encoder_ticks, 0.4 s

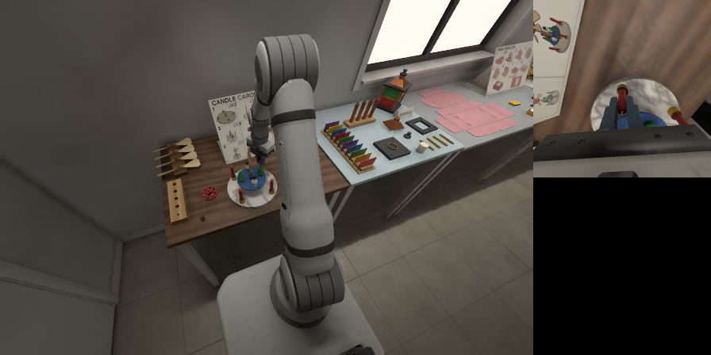R joints 8 35 106 0 39 -127, 577 -71 90, 0 0 -100, -87 -50 0, 13. Torso joints 522. Base. Camera -6 123 728, 59 -22 -78, -36 -93 0
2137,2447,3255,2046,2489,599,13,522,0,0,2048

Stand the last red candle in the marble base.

2137,2449,3256,2046,2487,599,54,522,0,0,2048
